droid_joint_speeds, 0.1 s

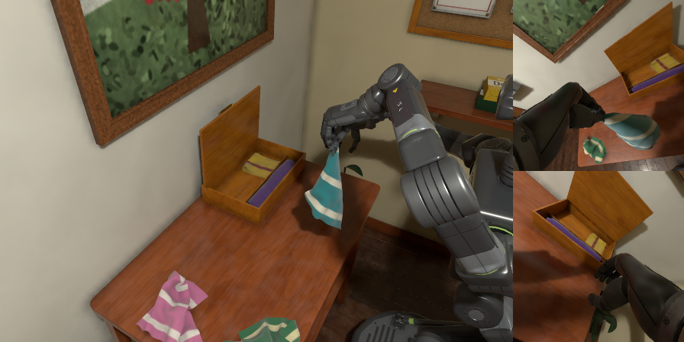R joints 65 47 -37 120 53 -104 48, 480 -230 214, 0 0 -100, 100 0 0, 33, tips 15 23 124, 21 71 126, 4 71 126, -12 71 121, -28 73 109. L joints 154 28 -107 101 102 -85 75, 440 90 441, 8 1 -100, -99 -14 -8, 0, tips 12 -43 125, 19 -49 125, 3 -49 127, -12 -47 122, -28 -49 109. Torso joints 252. Camera 237 894 982, 37 -69 -62, -88 -47 0

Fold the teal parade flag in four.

[-0.01, 0.00, 0.00, 0.02, 0.00, 0.00, 0.01, 0.65, 0.000, 0.000, 0.000, 0.000, 0.000, 0.000, 0.000, 0.000, 0.000, 0.000, 0.000, 0.000, 0.000, 0.000, 0.000, -0.06, 0.02, 0.07, -0.01, -0.05, -0.05, 0.01, 1.00, 0.000, 0.000, 0.000, 0.000, 0.000, 0.000, 0.000, 0.000, 0.000, 0.000, 0.000, 0.000, 0.000, 0.000, 0.000, -0.005]
